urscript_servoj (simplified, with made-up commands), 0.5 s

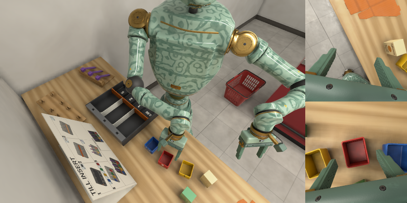R joints 58 -7 -69 72 65 -115 114, 503 68 76, 34 -7 -94, -17 -99 1, 80. L joints 36 71 -34 123 92 -108 100, 433 388 175, 31 13 -94, 41 -91 1, 80. Torso joints 369. Base. Camera 812 89 857, -58 -20 -79, -34 94 2
right: servoj([1.0143, -0.1178, -1.2095, 1.2510, 1.1261, -2.0062, 1.9854])
right: rq_move(68)
left: servoj([0.6313, 1.2361, -0.5849, 2.1411, 1.6042, -1.8838, 1.7397])
left: rq_move(70)
set_torso([0.369])
set_base([0.000, 0.000, 0.0000])

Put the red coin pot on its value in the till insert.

right: servoj([0.9956, -0.1322, -1.2468, 1.1140, 1.0195, -1.8035, 1.8670])
right: rq_move(136)
set_base([0.000, 0.000, -0.0002])
